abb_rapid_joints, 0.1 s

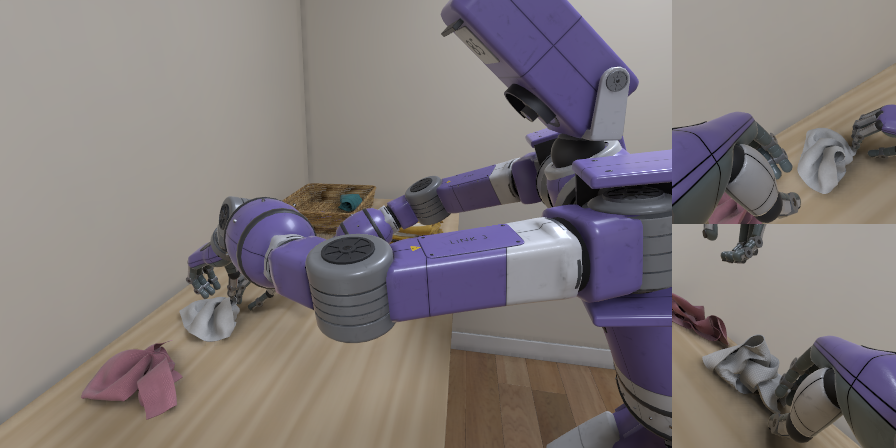R joints 99 31 -103 52 69 17 19, 747 -142 828, 55 31 -77, 67 38 64, 19, tips 15 30 124, 21 64 125, 4 63 125, -12 64 122. L joints 111 25 -81 71 64 -50 44, 698 34 953, 5 -26 -96, -98 18 -10, 24, tips 15 -27 124, 21 -66 125, 4 -67 125, -12 -67 122. Torso joints 395. Base. Camera 252 730 1333, 27 -91 -30, -96 -28 -3
T_ROB_R: MoveAbsJ [98.9,30.9,-103.4,52.4,69.3,16.7,18.7], vmax, fine, tool0;
T_ROB_R: g_MoveTo 18.6;
T_ROB_R: Set_thumb [14.9,30.2,124.4];
T_ROB_R: Set_index [21.1,64.3,125.2];
T_ROB_R: Set_middle [4.1,63.2,125.3];
T_ROB_R: Set_ring [-12.3,63.6,121.7];
T_ROB_L: MoveAbsJ [110.8,25.5,-81.4,71.3,64.3,-50.2,44.5], vmax, fine, tool0;
T_ROB_L: g_MoveTo 24.5;
T_ROB_L: Set_thumb [15.1,-27.1,124.1];
T_ROB_L: Set_index [20.8,-66.5,125.3];
T_ROB_L: Set_middle [3.9,-66.6,124.8];
T_ROB_L: Set_ring [-12.4,-66.9,121.5];
Set_torso [395.2];
Set_base [0.0,0.0,0.0];

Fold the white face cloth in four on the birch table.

T_ROB_R: MoveAbsJ [96.7,29.4,-100.1,50.2,70.9,16.7,15.0], vmax, fine, tool0;
T_ROB_R: g_MoveTo 13.3;
T_ROB_R: Set_thumb [14.9,34.2,123.4];
T_ROB_R: Set_index [21.1,61.9,125.2];
T_ROB_R: Set_middle [4.1,62.2,125.3];
T_ROB_R: Set_ring [-12.3,61.6,121.7];
T_ROB_L: Set_thumb [14.8,-26.4,123.7];
T_ROB_L: Set_index [20.7,-66.8,125.0];
T_ROB_L: Set_middle [3.9,-66.7,124.8];
T_ROB_L: Set_ring [-12.1,-66.5,121.2];
